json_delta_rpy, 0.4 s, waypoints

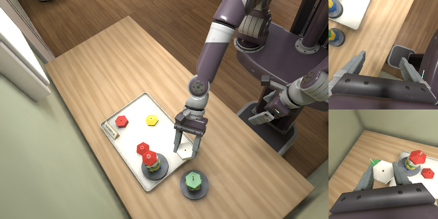R 611 -26 190, 65 32 -69, 44 -90 0, 51. L 335 60 215, 13 -42 -90, -99 -16 -6, 94. Base. Camera 760 191 923, -24 -45 -86, -73 66 -14

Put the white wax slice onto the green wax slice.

{"right": {"position": {"x": 35.7, "y": 64.3, "z": -7.0}, "rotation": {"roll": 0.1, "pitch": -0.2, "yaw": -1.4}, "grip": 0.48}, "left": {"position": {"x": 0.2, "y": 0.1, "z": 0.0}}, "base": {"forward": 0.1, "left": 0.0, "turn_left": 0.0}}
